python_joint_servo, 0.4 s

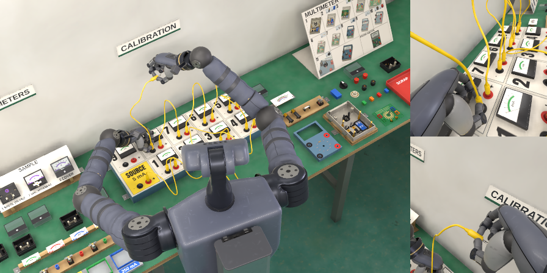R joints 73 16 -40 77 61 -68 19, 683 -6 384, 12 43 -89, 84 43 32, 0, tips 18 36 106, 19 56 107, 6 45 62, -10 43 56, -22 42 51. L joints 65 25 -76 56 107 -44 -14, 652 59 65, -24 -41 -88, -82 57 -4, 1, tips 17 -35 106, 19 -56 109, 6 -45 63, -10 -43 56, -22 -42 51. Torso joints 717. Base. Camera -811 283 1894, 60 -18 -78, -36 -93 -6
right.servo_j([1.282, 0.287, -0.703, 1.342, 1.060, -1.190, 0.335])
right.gripper.move(0.000)
right.move_thumb(0.018, 0.036, 0.106)
right.move_index(0.019, 0.056, 0.107)
right.move_middle(0.006, 0.045, 0.062)
right.move_ring(-0.010, 0.043, 0.056)
right.move_little(-0.022, 0.042, 0.051)
left.servo_j([1.127, 0.432, -1.333, 0.975, 1.868, -0.775, -0.251])
left.gripper.move(0.001)
left.move_thumb(0.017, -0.035, 0.106)
left.move_index(0.019, -0.056, 0.109)
left.move_middle(0.006, -0.045, 0.063)
left.move_ring(-0.010, -0.043, 0.056)
left.move_little(-0.022, -0.042, 0.051)
torso.move(0.717)
base.move(0.000, 0.000, 0.000)

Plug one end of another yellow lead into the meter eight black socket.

right.servo_j([1.284, 0.285, -0.702, 1.335, 1.061, -1.189, 0.331])
right.move_thumb(0.020, 0.054, 0.097)
right.move_index(0.024, 0.037, 0.089)
left.servo_j([1.119, 0.423, -1.331, 0.957, 1.870, -0.776, -0.265])
left.gripper.move(0.000)
left.move_thumb(0.019, -0.056, 0.092)
left.move_index(0.023, -0.034, 0.092)
